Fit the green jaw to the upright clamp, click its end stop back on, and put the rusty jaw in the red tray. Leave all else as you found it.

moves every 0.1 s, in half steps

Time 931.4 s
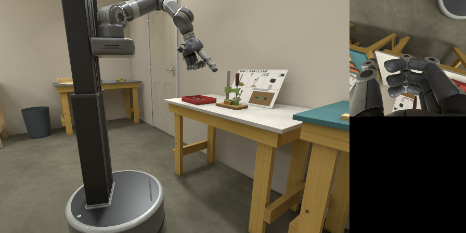C514 R532510503532595494440525576044t500407676i530475619m500475619r470475619e473399586

hold
B500500500
R500502500
R500508500e500508500
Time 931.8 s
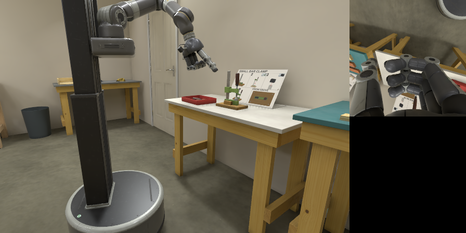C514 R532510503532595494440525576044t500407676i530475619m500475619r470475619e473399586

R500514500e500516500
R500520500e500522500
R500526500e500526500
R500534500e500534500
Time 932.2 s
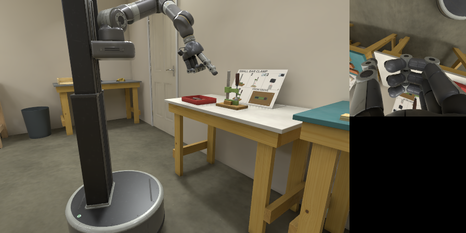C514 R532515503532595494440525576044t500407676i530475619m500475619r470475619e473403586

R500540500e500538500
R500544500e502542498
R500548500e504544499
R500546500e502542498
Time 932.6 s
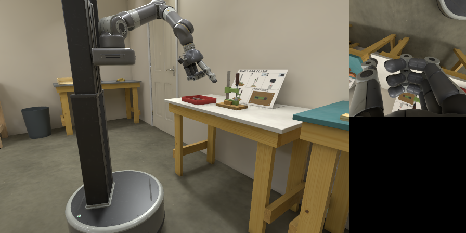C514 R532523503532595494440525576044t500407676i530475619m500475619r470475619e473413586

R500542500e500542500
R500538500e500540500
R500538500e500538500
R500540500e500540500
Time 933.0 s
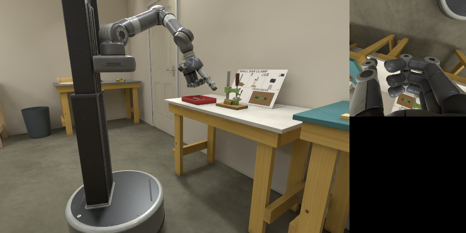C514 R532534503532595494440525576044t500407676i530475619m500475619r470475619e473422586

R500540500e500542500
R500538500e498538500
R498540500e500540500
R498538500e500540500
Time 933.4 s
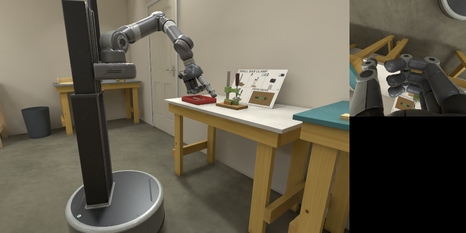C514 R532543503532595494440525576044t500407676i530475619m500475619r470475619e473431586

R500536500e500538500
R500536500e500538500
R500538500e500538498
R500540500e500538498
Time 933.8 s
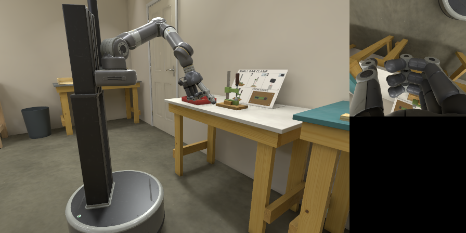C514 R532551503532595494440525576044t500407676i530475619m500475619r470475619e473439586

R500538498e500540500
R500538498e500540500
R500542500e500540500
R500542500e500540500
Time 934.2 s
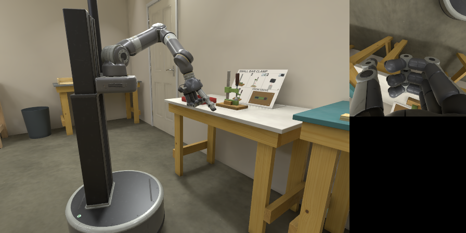C514 R532560503532595494440525576044t500407676i530475619m500475619r470475619e473448586

R500540500e500540500
R500538500e498540502
R500542500e500542502
R500540500e500540500
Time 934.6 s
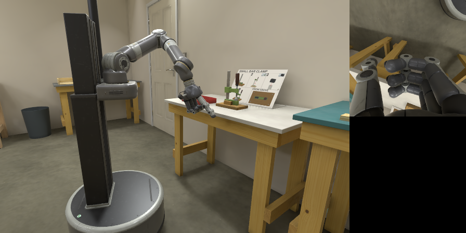C514 R532569503532595494440525576044t500407676i530475619m500475619r470475619e473457586

R500538500e500538500
R500536500e498538500
R500540500e500542500
R500544500e500542500
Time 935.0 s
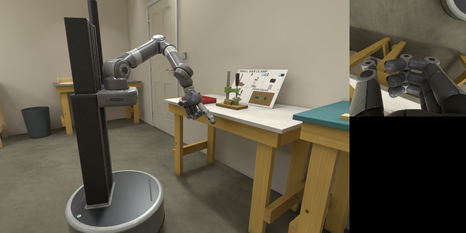C514 R532578503532595494440525576044t500407676i530475619m500475619r470475619e473466586

R500544500e500542500
R500540500e500542500
R500538500e500540500
R500540500e500540500
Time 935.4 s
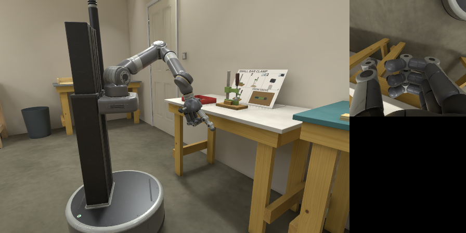C514 R532587503532595494440525576044t500407676i530475619m500475619r470475619e473475586

R500542500e500540500
R498540500e500540500
R500536500e498538500
R500540500e500542500
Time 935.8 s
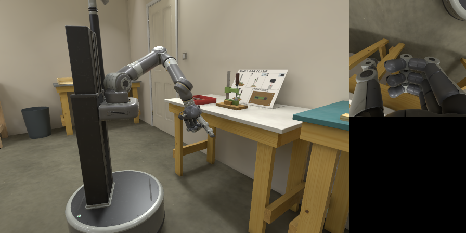C514 R532596503532595494440525576044t500407676i530475619m500475619r470475619e473484586

R500540500e500542500
R500540500e500540500
R500540500e500538500
R500536500e498536500
